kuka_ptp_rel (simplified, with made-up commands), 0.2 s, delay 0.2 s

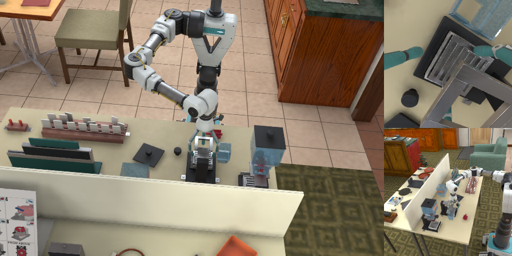R joints 92 21 -92 83 -95 83 -122, 578 28 65, 8 4 -100, 99 8 8, 89, tips 0 -50 200, 45 25 199, -45 25 200. Torso joints 292. Camera 1705 33 1357, -70 -4 -71, -12 99 6

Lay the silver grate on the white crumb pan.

PTP_REL {A1 -0.09, A2 -0.74, A3 -0.47, A4 -0.57, A5 -0.05, A6 0.64, A7 0.09}
GRIP(74.6)
SET_index({index_x -1.1, index_y 0.2, index_z 0.1})
